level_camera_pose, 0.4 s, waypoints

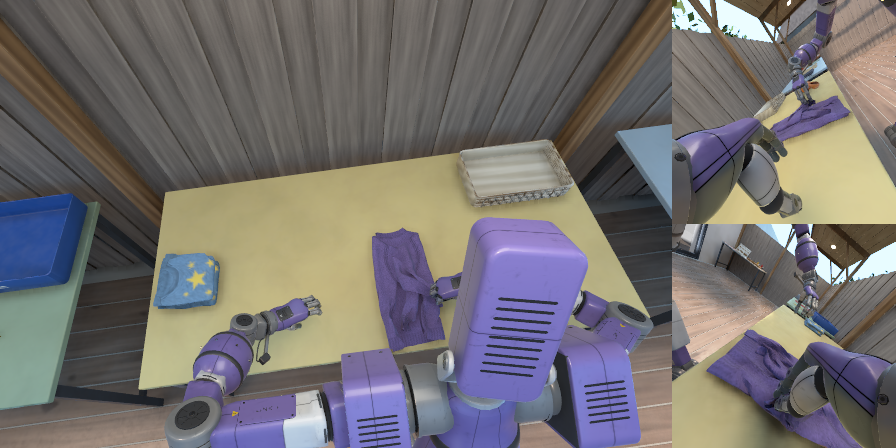R 260 1118 341, -21 98 -2, -97 -21 -9, 0, tips 13 38 125, 21 49 125, 2 49 126, -13 47 122. L -145 1060 275, 27 95 15, -81 31 -50, 57, tips 15 -11 124, 21 -83 125, 4 -83 125, -12 -83 121. Base. Camera 1943, -5 87 49, 100 6 0
R565779335479598498403479491000t500500500i500500500m500500500r500500500 L464765319527595515419531450057t500500500i500500500m500500500r500500500 B500500500

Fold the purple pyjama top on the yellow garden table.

R561778331480598501402480504000t506536482i497478489m504488493
